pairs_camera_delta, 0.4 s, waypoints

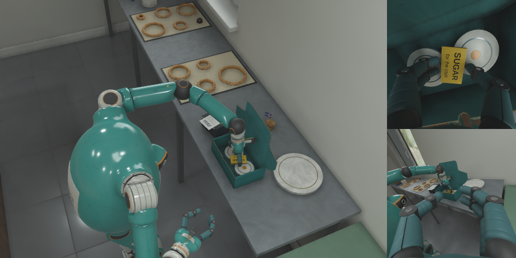R 37 303 1381, 50 -57 65, 83 52 -19, 32, tips 0 -25 145, 12 24 146, -12 24 146. L 214 137 1883, 11 63 77, 5 77 -64, 51, tips 0 37 145, 12 -30 147, -12 -32 146. Base. Camera 1548, 1 -66 -75

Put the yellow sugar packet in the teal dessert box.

R: position x=+0 y=+0 z=-1 rotation rx=+0.0 ry=+0.0 rz=+0.2 grip=+1 thumb thumb_x=+0 thumb_y=+0 thumb_z=+0 index index_x=+0 index_y=+0 index_z=+0 middle middle_x=+0 middle_y=+0 middle_z=+0 | L: position x=+0 y=-2 z=-2 rotation rx=+0.1 ry=+0.5 rz=+0.2 grip=+3 thumb thumb_x=+0 thumb_y=+1 thumb_z=+0 index index_x=+0 index_y=-4 index_z=+0 middle middle_x=+0 middle_y=-3 middle_z=+0 | base forward=+0 left=+0 turn_left=+0.0
